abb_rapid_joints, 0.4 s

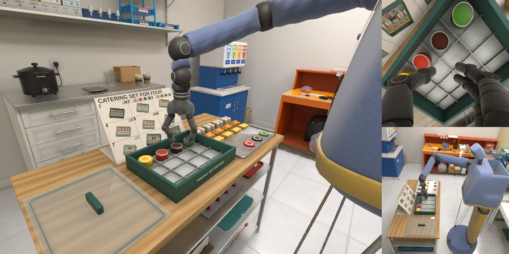R joints 88 30 -110 106 -70 -8 -59, 692 -104 112, 1 0 -100, -72 -69 -1, 41, tips 0 -33 176, 15 31 178, -15 31 178. Torso joints 867. Base. Camera 132 407 471, 65 -67 -37, -71 -71 3
MoveAbsJ [87.7,30.2,-109.7,106.0,-70.1,-8.5,-59.0], vmax, fine, tool0;
g_MoveTo 41.3;
Set_thumb [0.0,-32.7,176.0];
Set_index [15.2,31.1,178.3];
Set_middle [-15.2,31.1,178.1];
Set_torso [867.0];
Set_base [0.0,0.0,0.0];

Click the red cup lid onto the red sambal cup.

MoveAbsJ [88.6,39.7,-112.1,111.7,-69.1,-9.9,-60.4], vmax, fine, tool0;
g_MoveTo 41.6;
Set_thumb [0.0,-33.0,176.1];
Set_index [15.2,30.8,178.4];
Set_middle [-15.2,31.7,177.9];
Set_base [-0.1,0.0,0.0];
